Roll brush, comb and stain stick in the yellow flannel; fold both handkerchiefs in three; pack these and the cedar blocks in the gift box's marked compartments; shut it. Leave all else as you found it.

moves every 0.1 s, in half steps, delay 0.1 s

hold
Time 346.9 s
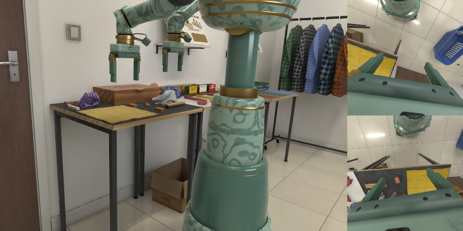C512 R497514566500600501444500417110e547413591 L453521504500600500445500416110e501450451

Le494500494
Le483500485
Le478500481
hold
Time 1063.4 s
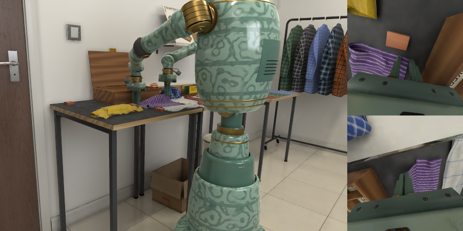C512 R490558670498600493574496433002e556472678 L448568636502600498426502567019e463489570

L500504500501500502497
hold
L501504497500500500497
hold
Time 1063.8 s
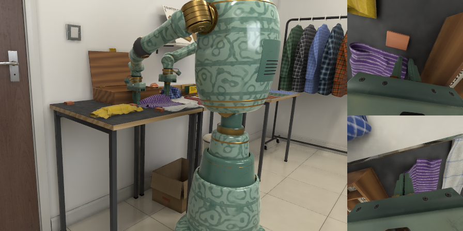C512 R490558670498600493574496433002e556472678 L448568636501600499426502567014e463489570

L499504498500500500497
hold
L502504499500500500497
hold
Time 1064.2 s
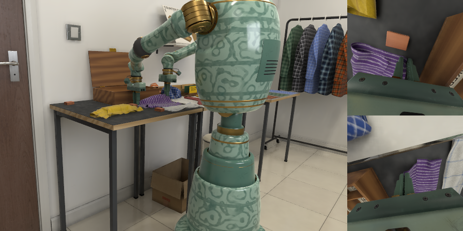C512 R490558670498600493574496433002e556472678 L448568636502600499426502567006e463489570

L500504500500500500497
hold
hold
L501502497
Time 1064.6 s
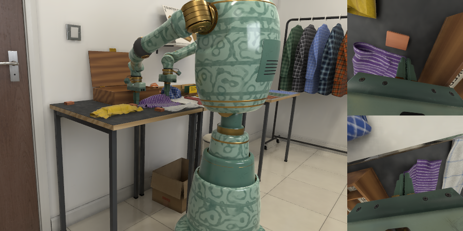C512 R490558670498600493574496433002e556472678 L448568636502600499426502567002e463489570

hold
L502504496500500500508
L504504495
L504504495
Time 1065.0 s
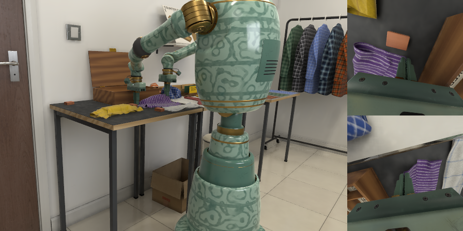C512 R490558670498600492574496433002e556472678 L448568636502600499426502567002e463489570

L504504495
L506504494
L506504494
L504504495
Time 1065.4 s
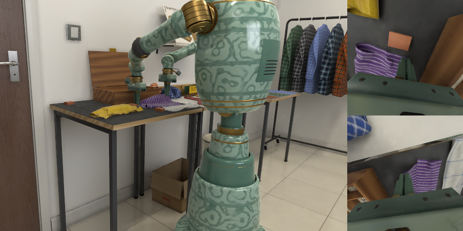C512 R490558670498600493574496433002e556472678 L449568635502600499426502567002e462489569

L504504495
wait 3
L501504497500500500504
hold
hold
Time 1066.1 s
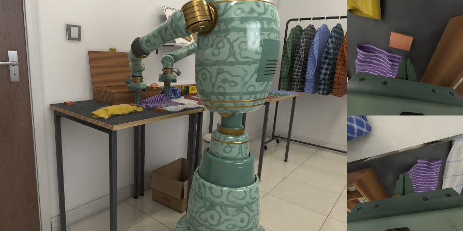C512 R490558670498600493574496433002e556472678 L449568634502600499426502567002e461489568

L501502497
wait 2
R502498499502500499500 L501494497
R504498500503500498500 L500486496501500497500
R508498497503500498500 L500476496502498496500
R507498496504500500500 L504470495501498494500
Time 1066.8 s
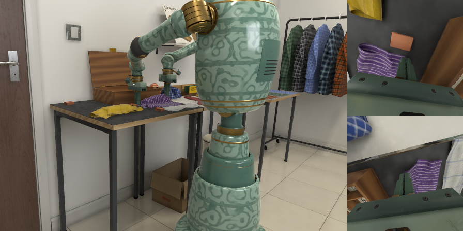C512 R490558670499600494574496433002e556471678 L449566634502600499426502567002e460488567

R507496496506500501500 L509470492
R505494497505500504500 L512474490500500500500
R506494494503498505500 L513476487505500504500
R507494493503498505500 L515476486507500507500
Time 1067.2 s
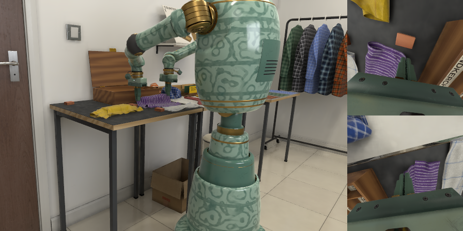C512 R491557669498600497574500433002e557470679 L450560633504600500425503566002e456486563

R507494493504500507500 L518480484507500507500
R509496492504500507500 L518482484507500507500
R512496490506498506500 L518486484509500511500
R514496489507498507500 L518490484513500513500
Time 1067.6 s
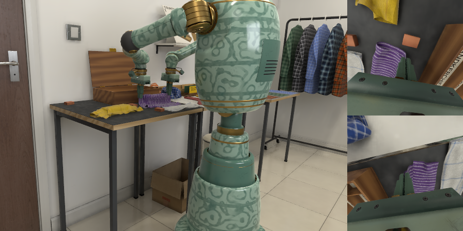C512 R493556668493600500575505434002e560469681 L454556629498600506425495566002e451483556

R515496486505498508500 L520492483513500513500
R516498485505498508500 L520494483513500513500
R518500487506500510500 L518500484515500516500
R516502485506498510500 L517504482516500518500
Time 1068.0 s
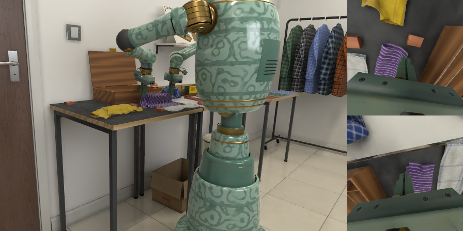C512 R496556665487599505575513435002e564467683 L458554626487598516427480565002e448483549

R516506485506498510500 L516504485516500518500
R515508486506498510500 L516506485516500518500
R516508488507498512500 L516510485516500518500
R515508486510498512500 L515512486516500518500e503518486
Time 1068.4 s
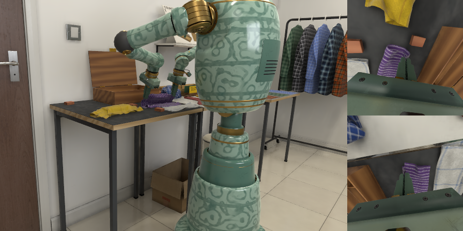C512 R500557662479597510574522437002e568468685 L462555622474592528431462561002e447485544

R514512484510498512500e521526503 L514514489516500518500
R515516486509498514500e528538504 L514518489515500516500
R514516489507498512500e524536501 L512518490514500515500
R512516490506498510500e519530500 L510518489513500513500
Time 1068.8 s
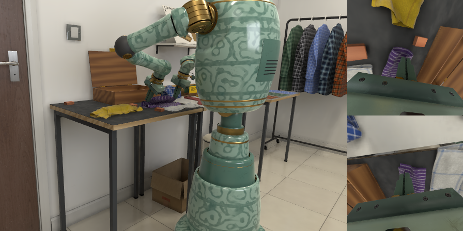C512 R503560659469594516573534440002e573473686 L465559620462584538437446555002e448490541

R510514489504498507500e512526497 L509518492508500509500
R509514492503500505500e512524497 L507518493504500507500
R506512494502500503500e508518497 L505512497505500504500
R504510495e503512498 L505508497505500504500
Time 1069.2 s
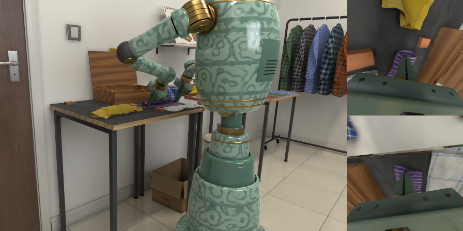C512 R505563657464591519571540442002e576479685 L467563618455578544441438552002e450496539

R503504498
hold
hold
L500500500
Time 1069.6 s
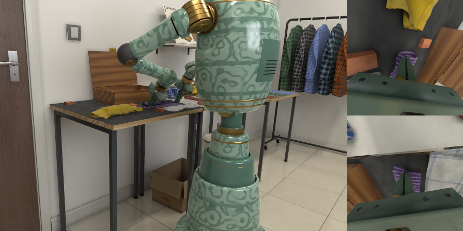C512 R506565657463591519571541442002e577481685 L467564618454576545442435550002e451497539

hold
hold
R499498498501500502512 L502500499500500500510
L502500499500500500508
R502500499
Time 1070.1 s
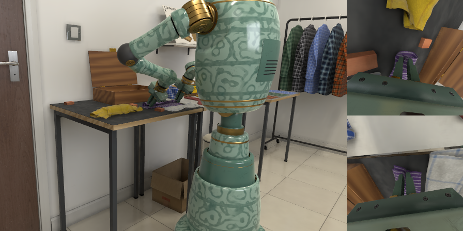C512 R506564657463591520571541443014e577481685 L467564618454576545442436550011e451497539

hold
hold
R502498499 L502498496499500498500
R504496495499500498500 L506496494495500496500
R507494493 L509496492493500493500
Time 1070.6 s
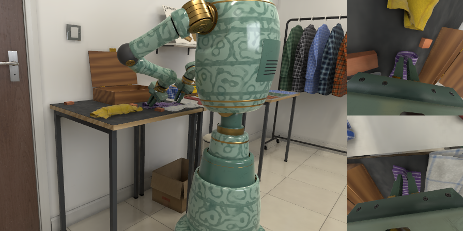C512 R506565656463591520571541443014e577481685 L467564617455577545442436550010e451497539

R509492492498500497500 L512496490492500491500
R511490491496500493500e506500501 L515494486487500487500
R510488489493500493500e508500502 L515494483485500484500
R512486490493500493500 L516492485484500482500
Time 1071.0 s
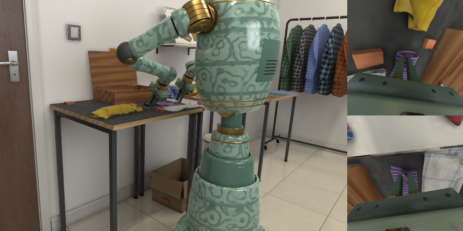C512 R508563655466592518572538442014e578480685 L470563615461583539438444555010e450495539

R514482489492498491500 L516488485483500480500
R513480487490498488500 L515482486481500481500
R511476488489500486500 L511478488480500479500
R509472492487500487500 L509472492480500479500
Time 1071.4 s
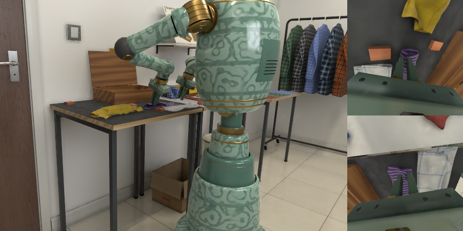C512 R510559652472595511575529440014e578478686 L473560612473592528431461561010e448490539

R504474495488498489500 L507470496484500482500
R503486498 L503482498
hold
hold
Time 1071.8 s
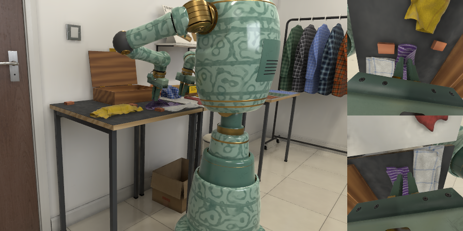C512 R512555651480598504577518439014e578474687 L475555611485597518427477565010e446485541

L497510499
L493520500501500502500
L491522501
L490522499501500502500
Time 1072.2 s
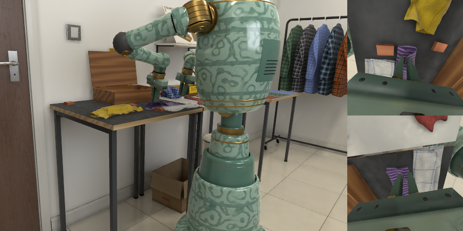C512 R512555651480598504577518439014e578474687 L474558611485597518427477564010e447486541

L491522501
L491522501
hold
L500502500
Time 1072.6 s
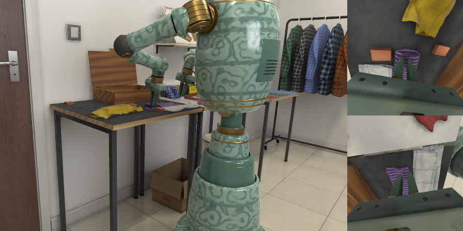C512 R512555651480598504577518439014e578474687 L472563611484597518427476564010e447489540

hold
L500500500
L500500500500500500524
L500498500498500497500
L498496501496500493500
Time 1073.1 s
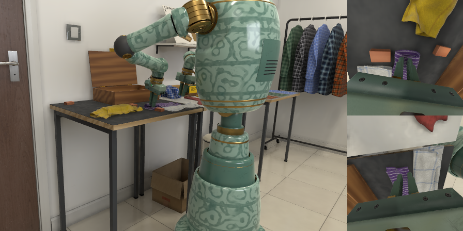C512 R512555651480598504577518439014e578474687 L472563611484597518427476564024e448489540

L498494501494500494500
L500494500494500494500
L500490500494500494500
L500484500493500493500
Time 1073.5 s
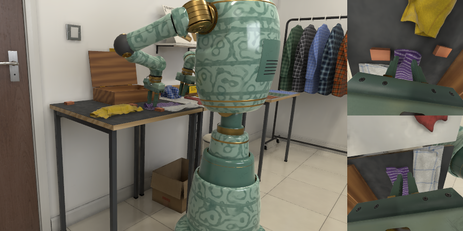C512 R512555651480598504577518439014e578474687 L471562611489598514426483565034e447488541

L499476498493500493500
L499470498494500494500
L499468498494500494500
L499470498496500493500
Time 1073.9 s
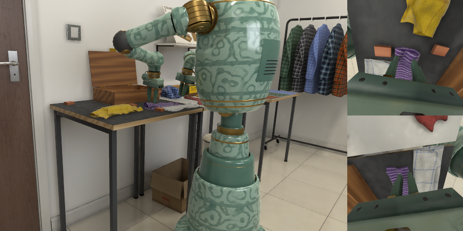C512 R512555651480598504577518439014e578474687 L471557611494599509426490566034e446485542

L499480498497500495500
hold
hold
hold
L502506499498500501473
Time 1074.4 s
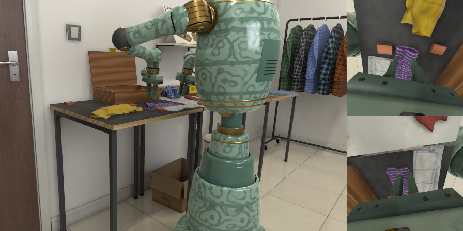C512 R512555651480598504577518439014e578474687 L471553611497600507425493566034e445482542

L501512502
L499518503499500503500
L499522503498500504500
L499522503
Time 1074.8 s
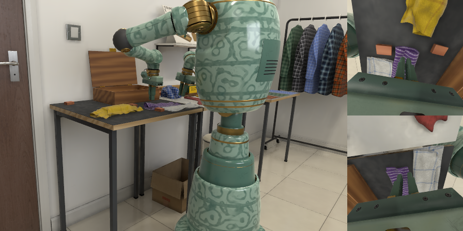C512 R512555651480598504577518439014e578474687 L471556611496600506425493566004e446483543

L500522504498500501500
L499524503
L498522504
L499520503
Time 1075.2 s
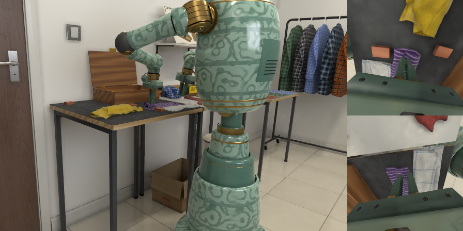C512 R512555651480598504577518439014e578474687 L471561612495600504425493566004e448486545

L499516503
L498512501
L498508501
L500504500
